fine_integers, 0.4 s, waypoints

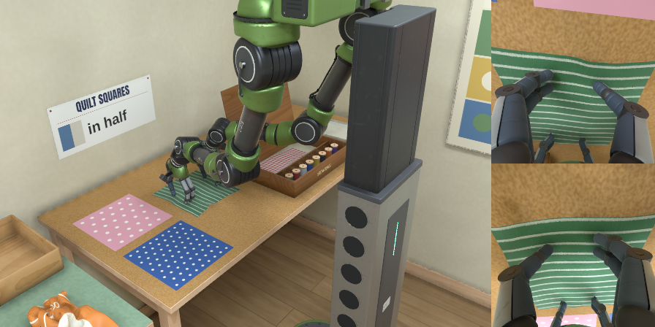R 622 -92 22, -1 0 -100, -100 0 1, 61, tips 0 -39 146, 12 39 146, -12 38 147. L 622 73 21, -1 0 -100, 100 0 -1, 60, tips 0 39 145, 12 -38 147, -12 -38 147. Base. Camera -569 1041 965, 58 -66 -48, -76 -65 -4
62205,-9187,2158,22191,-22130,-63,6071,0,-3946,14565,1152,3855,14643,-1151,3815,14689,62225,7324,2091,-22118,-22229,114,6003,0,3933,14533,1152,-3787,14683,-1152,-3772,14685,0,0,0

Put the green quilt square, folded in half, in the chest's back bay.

62166,-9184,1084,22166,-22119,-133,6047,0,-3993,14566,1152,3788,14659,-1152,3805,14696,62184,7330,1139,-22127,-22239,103,6087,0,3986,14534,1152,-3822,14685,-1151,-3810,14689,3,33,1
